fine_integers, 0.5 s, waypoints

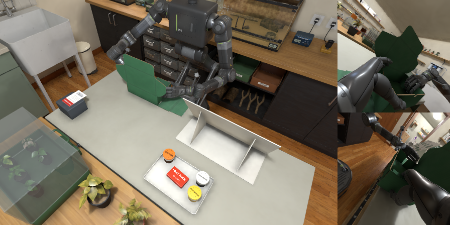R 481 -120 825, -1 18 -98, -6 98 18, 4, tips 16 43 120, 21 62 123, 4 63 123, -12 65 121, -28 70 109. L 470 93 887, 8 -99 -7, -95 -6 -30, 96, tips 14 20 119, 21 -114 120, 4 -114 121, -13 -116 117, -28 -112 97. Base. Camera 1211 633 1660, -55 -37 -75, -57 82 1
48134,-11992,82537,937,-31185,-2901,410,1642,4312,11997,2083,6167,12345,393,6277,12283,-1245,6458,12081,-2765,7038,10939,46961,9272,88670,11640,-14595,14463,9600,1409,1996,11861,2113,-11365,12007,414,-11403,12074,-1346,-11578,11692,-2837,-11183,9693,0,0,0

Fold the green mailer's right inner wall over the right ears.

48235,-12263,82606,838,-31100,-3693,0,1735,6192,11137,1983,4567,11845,388,5725,12117,-1245,6006,11986,-2661,6761,10939,46970,9235,88343,11711,-14448,14334,9600,1512,1971,11864,2107,-11382,11999,407,-11390,12079,-1685,-11109,11814,-2831,-11200,9738,-5,-4,0
